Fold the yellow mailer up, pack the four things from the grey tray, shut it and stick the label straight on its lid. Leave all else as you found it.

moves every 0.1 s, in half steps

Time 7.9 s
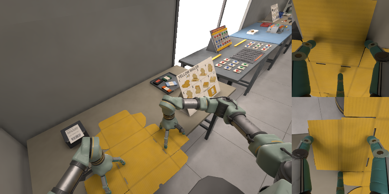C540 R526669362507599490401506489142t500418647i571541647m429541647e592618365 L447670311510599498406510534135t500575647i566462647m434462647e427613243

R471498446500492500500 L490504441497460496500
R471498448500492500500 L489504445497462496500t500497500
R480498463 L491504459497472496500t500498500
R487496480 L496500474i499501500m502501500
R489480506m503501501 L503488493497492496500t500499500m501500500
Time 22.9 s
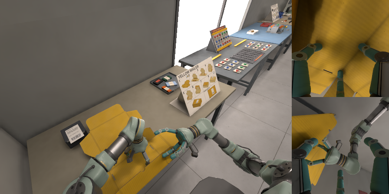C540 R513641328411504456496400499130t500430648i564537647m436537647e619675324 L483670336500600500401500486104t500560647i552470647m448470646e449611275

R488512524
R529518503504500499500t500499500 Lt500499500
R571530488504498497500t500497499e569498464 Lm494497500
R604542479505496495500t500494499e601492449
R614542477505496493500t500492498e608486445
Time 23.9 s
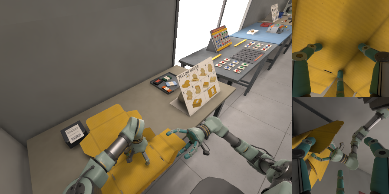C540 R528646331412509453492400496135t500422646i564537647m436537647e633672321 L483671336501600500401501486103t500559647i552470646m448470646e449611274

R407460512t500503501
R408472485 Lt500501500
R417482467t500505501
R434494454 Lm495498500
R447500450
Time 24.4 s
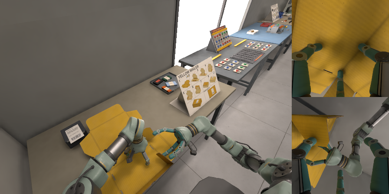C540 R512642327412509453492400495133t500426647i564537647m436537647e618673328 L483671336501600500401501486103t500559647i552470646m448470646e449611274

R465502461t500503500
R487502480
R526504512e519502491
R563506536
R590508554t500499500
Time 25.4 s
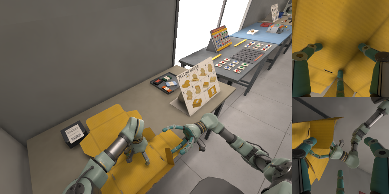C540 R525644333412509453492400496133t500425647i564537647m436537647e629670326 L483670336501600500401501486103t500559647i552471647m448470647e448611274

Lt500501500m496498500
hold
Li497495501
hold
R498500502
Lt500502500
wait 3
R533504527 L499496492
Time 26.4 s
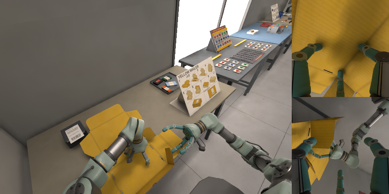C540 R525644334412509453492400496133t500425647i564537647m436537647e629670326 L483671336501600500401501486103t500560647i552471647m448470647e449611274

R568510556500498500500 L493472483
R598514579500496500500e560460506 L476464455i498495501
R612514585e559454510 L461464423t500499500i500499500m500500499
R611514581500496500500e553452513 L443478390i502503499m503501499
R604520576500496500500e545452517 L437494379i502504499m503502500
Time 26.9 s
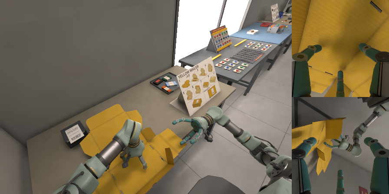C540 R542647348413509452492400496133t500425647i564537647m436537647e639663327 L478666327500600500401500486106t500560647i550467647m446469646e441608266

R581538559500496500500e531466513 L444516398m502501500
R553556540 L461534427i501502500
R516562511 L481542461
R488554490 L491538481
R462534468 L497526492
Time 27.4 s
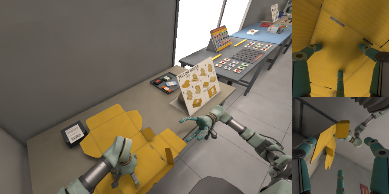C540 R552657356414508450493400496133t500425647i564537647m436537647e643660327 L471671313500600500401500486104t500560647i551470646m447470646e432612254

R448512458
R449470462500498500500 Li501500501
R455434475498496502500e472508515 Lm501501501
R453412484497494507500e458504529 L499522494m502501501
R442412483495490509500e442504538 Li501501501
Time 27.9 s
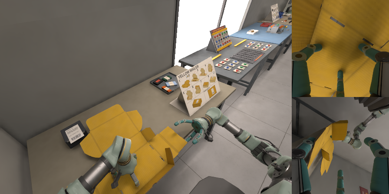C540 R543651349415507449494400496133t500425647i564537647m436537647e638664328 L471671313501600500401501486104t500560646i551470646m447469646e432612253

R422426481497484507500e423504547
R407442477497482505500
R396458475497484505500t500502500 Li502501501
R392468471495486507500 Li502501502m502501501
R389478468 Lm503501501
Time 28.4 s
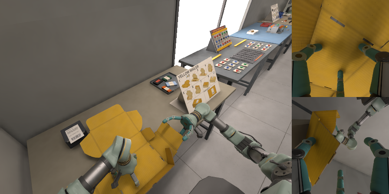C540 R526640345420503440498400499133t500424646i564537647m436537647e621665337 L471671313501600500401501486104t500560646i551470646m447470646e432612253

R390484462498496502500t500502501
R396492450502500498500t500502501
R405500443505500493500e429516498 Lm503502502
R417510441509502490500e439514496
R430516447509500490500
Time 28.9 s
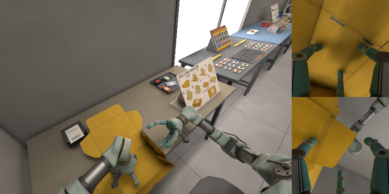C540 R507639336422505438496400497132t500426647i564537647m436537647e605667338 L471671313501600500401501485104t500560646i551470647m448470647e432612253

R451512462 Lm503502501
R477508482
R523504516497500505500 Lt500499500i503500501
R563504548494500511500
R598504575490502514500
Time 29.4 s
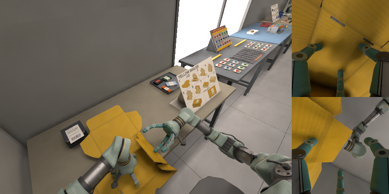C540 R505641335422508438493400495131t500428647i564537647m436537647e605667339 L471671313501600501401501486104t500560646i552470647m448470647e432612253

R609502583490502514500 Lm503501500
R583498561t500499500e551488500 Lt500499500
R546498533495500507500t500499500 Lt500499501
Rt500499500
R502498502 Lt500498501
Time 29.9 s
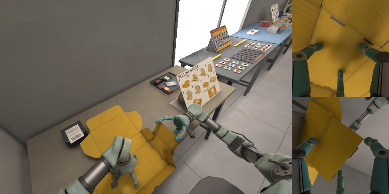C540 R519641346421500439500400500132t500426647i564537647m436537647e614665338 L471671313501600500401501485104t500560647i552470646m448470646e432612253

hold
hold
Li503500501
R516496513502500498500t500502500i497499501m503499501
R549492538505498493500t500509502i488493503m512493503
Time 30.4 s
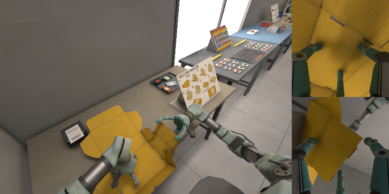C540 R521641347421500438500400500130t500427647i563537647m437537647e615665338 L471671313501600500401501485104t500560647i552470646m448470646e432612254

R575486558511498490500t500504500i496498500m504498500 Lt500499500
R580478564514494487500t500502499
R561472551522490486500t500505500i494496500m506496500
R535464529528486485500t500499499i501500499m499500499
R512458510534482484500t500502499i498499499m502499499
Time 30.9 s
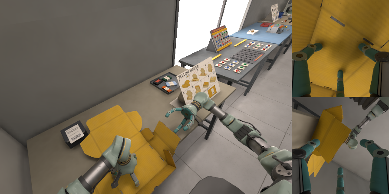C540 R533637358425515435492401487115t500433647i556532648m444532648e623652346 L471671313501600500401501485104t500560647i552470646m448470646e432612253

R498454500538480484500t500501500i499500500m501500500 Li503499502m503502501
R491454495540478483500t500512501i485492501m515492501
R488454492542476483500t500505500i497498500m503498500
R488456490542476483500t500503499i499499499m501499499 Li503499501m504502501
R486456490542476483500t500499499i503501498m497501498
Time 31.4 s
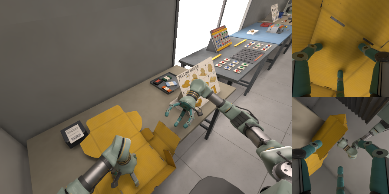C540 R532630357439541432485410458103t500440647i551530647m449529647e618637356 L471670313501600500401501485103t500560647i552470647m448470647e432612253

R482460487540476483500t500501500i498499499m501499499
R477466486540476485500t500504500 Lt500499499
R470472481540478485500t500506500i496498500m504498500
R466478479542478485500 Li503499500
R461482474542478483500t500503500i496497500m504498500
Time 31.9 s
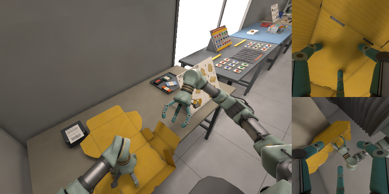C540 R528625354455565439486427433094t500445647i547527647m452527647e609623363 L470671313502600500401502486103t500559646i552470647m448470647e432612253

R459488472542476483500t500502500m504498500 Lt500501501
R454494469542476483500i496497500m504497500
R448500468542476483500t500502500i496498500m504498500 Lm503502501
R443506465540478483500t500503500i495498500m504498500
R439510462540478483500t500504500i496498500m504498500
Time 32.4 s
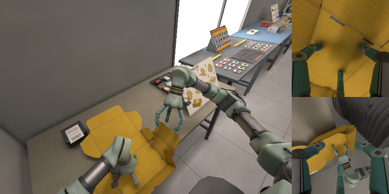C540 R519625349473585454491450414083t500448647i542524647m458524647e596611366 L471671313501600500401501486103t500559647i552470646m448470647e432612253

R437514460540476485500t500505500 Lt500501500i502498501
R437514460542476485500t500505500 Lt500502500
R437516460542476485500t500506499i492496499m507496499
R436516458542478483500t500511498i485492497m515491497e404454484
R438518458540478483500t500501500i501501500m499500500e401456478 L492504491t500505500i505497501m501500501
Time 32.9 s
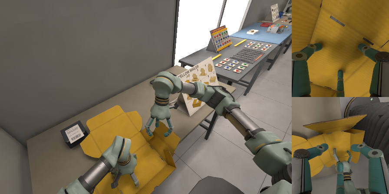C540 R507629342489597477502477403060t500459645i531518645m468518645e578601365 L471671313501600500401501486103t500559647i552470646m448470647e432612253

R438522460538478486500i506503501e402464474 L480470487
R445534465534480486500t500495501 L470434481t500507500i508496501m498499501
R457550471531482489500 L468400477t500502500i504498500
R472572476523488492500 L471384470t500503500i502499499m495497499
R486594486515492495500 L472382466t500501500i500500499m496498499
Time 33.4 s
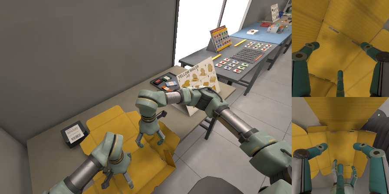C540 R497639336499600498513498401075t500454646i540523647m460522646e563597360 L465657309500600500401500486115t500566647i558466647m445468647e429603249

R495616495 L474384464t500503500i501499499m495497499
R500628500504498499500 L474384464
R504628501 L479404469
R506616501 L487436480
R506594499
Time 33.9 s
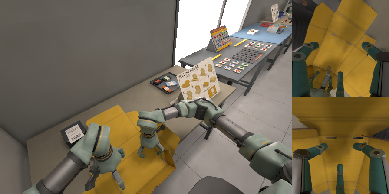C540 R497663336500600500515500401075t500454646i540523647m460523646e562612360 L460638303500600500401500486120t500568647i559466646m441466647e427590242

R506570501
R516546511 Lm499500500
R535524529
R554508544
R568504556e574508520
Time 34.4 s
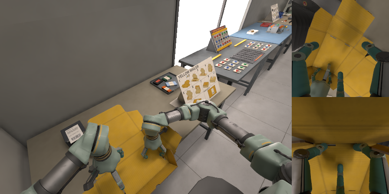C540 R502670341500600500515500401075t500454646i538524646m460523646e568618361 L460637303500600500401500486121t500568647i559466646m441466647e427589242

R573504561 L504498499
R575504562i503499500
R573504563i504499501
R573504561
R573504561t500499500i505498501
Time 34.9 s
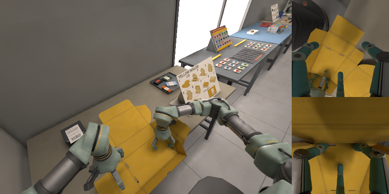C540 R515670353500600500515500401075t500455646i538524646m460523646e583618364 L460638303500600500401500486121t500568647i559466646m441466647e427589242

R575504560
R563504552m501500501
R544504533t500499501i506498502
R516500510500502500500t500498501i507499502m499501501
R490496488500508500500
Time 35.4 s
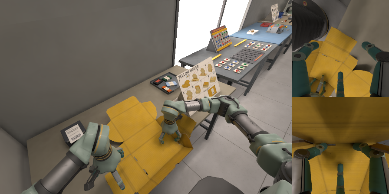C540 R524670360500600500514500401075t500454647i539523647m461523647e594616365 L460637303500600500401500486121t500568647i559466646m441466647e427589242

R476494478500520500500t500495500i510501501m496503500
R473494474502532500500t500497499i508503500
R480494477502542500500t500496499i508505499m495502499
R484494478500548500500i504505499
R487494482500550502500t500496500i500504499m496502499
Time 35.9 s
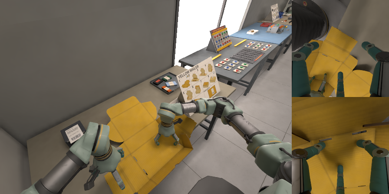C540 R520670356500600500490500401091t500448646i551526647m455526646e589618365 L460638303500600500401500486121t500568647i559466646m441466647e427589242

R487496482500550502500i497503500m497502500
R487498484500550502500t500495500i500502500m496503500
R487498484500548500500i501501500
R487496484500550500500t500495500i503502500m495503500
R487496482500550500500t500496500
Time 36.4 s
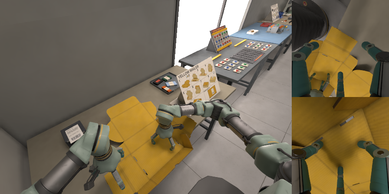C540 R517670353500600500457500410100t500442646i550529647m450529646e586621364 L460638303500600500401500486121t500568647i559466646m441466647e427589242

R487498482500550500500t500496500i503502500m496502500e481506497
R487498482500548500500m498501500
R487496484500548500500
R487496484500548500500e479500497
R489496486500542500500e484496499
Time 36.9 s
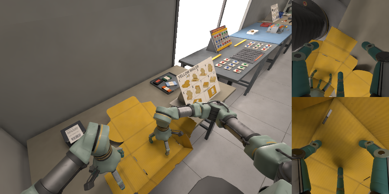C540 R514669350500600500429500429106t500439646i553530647m447531647e583622363 L460638303500600500401500486121t500568647i559466646m441466647e427589242

hold
hold
R502498498500504500500
R502498498
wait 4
R502496498 L502496498
hold
hold
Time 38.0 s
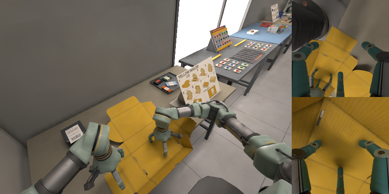C540 R514669349500600500424500436106t500439646i553530647m447531647e582621363 L460637303500600500401500486121t500568647i559466646m441466647e427589242

hold
R499498496 B500499500
R497498494 B500497501
R495498493 B500495501
R492498491 B499493502
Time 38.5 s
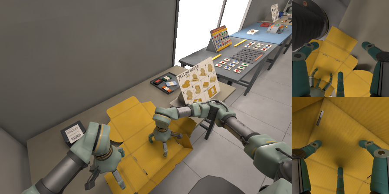C540 R514669349500600500424500435106t500439646i553530647m447531647e582621364 L461637303500600500401500485121t500568647i559466646m441466647e428589242

R490498489 B499492502
R487496486500502500500 L504496497 B499491502
R485496484 B500489502
R481498485 L502498498 B500488502
R481498483 B499487503
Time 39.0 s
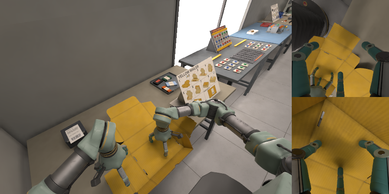C540 R514669349500600500424501436106t500439646i553530647m447531647e581621366 L465637305500600500401500485121t500568647i559466646m441466647e432589244

R479498481 B499486503
R476496478500502502500 B499485503
R476496478 B499484503
R474498478 B499483504
R474498478500502500500 B499483504
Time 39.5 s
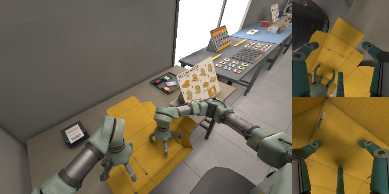C540 R515669349500600500424500435106t500439646i553530647m447531647e581622370 L470637308500600500401500484121t500568647i559466646m441466647e438589247

R472498478500502500500 B499483504
R472498476 B499483503
R472496476500502500500 B499483503
R472498476500502500500 B499483503
R472498478 B499483504
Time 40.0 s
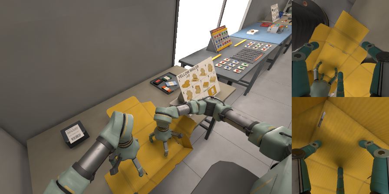C540 R515669349500600500424500435106t500439646i553530647m447531647e580622372 L477637313500600500402500482121t500568647i559466646m441466647e445589251

R474498478500502500500 B499484504
R476498478 B499485504
R476496478500502500500 B499485503
R478498479 B499486503
R481498483500502502500 B499487502
